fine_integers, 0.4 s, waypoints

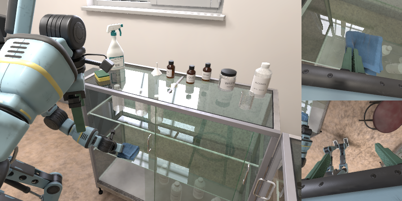R 360 -319 1149, 0 1 -100, 0 -100 -1, 110. L 510 231 502, 46 55 -70, 77 -64 1, 4. Camera 406 -809 1453, 25 83 -50, 96 -28 0
35957,-31867,114856,-31362,5,-6,11000,51009,23133,50222,-23773,-11262,-10013,359

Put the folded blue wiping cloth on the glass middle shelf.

36006,-31859,114932,-31411,19,-1,11000,50903,22730,49422,-23460,-11472,-10173,146
